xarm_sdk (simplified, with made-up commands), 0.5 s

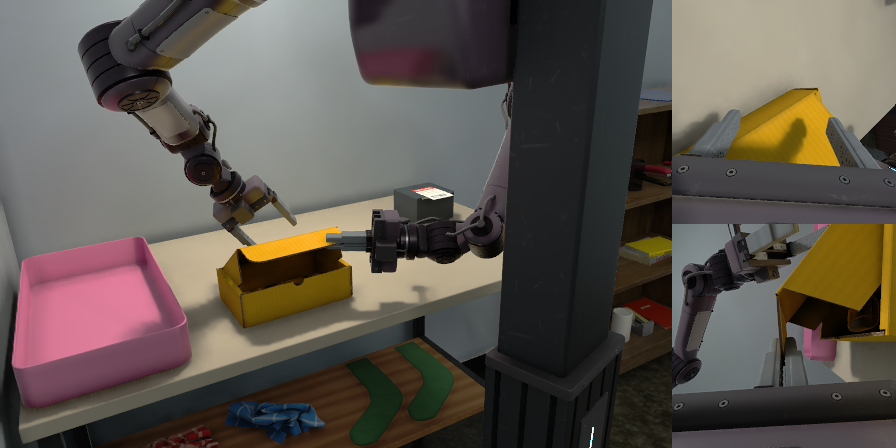R 321 -4 138, 66 75 7, 14 -3 -99, 3. L 494 8 117, -12 -59 -80, -60 -60 53, 91. Base. Camera -373 616 500, 70 -63 -33, -68 -73 -5
right.set_servo_cartesian([321.4, -4.1, 137.6, -86.2, -7.2, -41.7])
right.set_gripper_position(20)
left.set_servo_cartesian([494.5, 8.2, 116.7, 146.3, -16.6, -34.3])
left.set_gripper_position(706)
base.move(0.0, 0.0, 0.0)

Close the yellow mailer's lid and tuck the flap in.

right.set_servo_cartesian([328.4, -24.8, 132.9, -85.3, -9.0, -34.2])
right.set_gripper_position(33)
left.set_servo_cartesian([494.5, 8.3, 116.4, 146.3, -16.6, -34.3])
base.move(0.1, 0.0, 0.0)
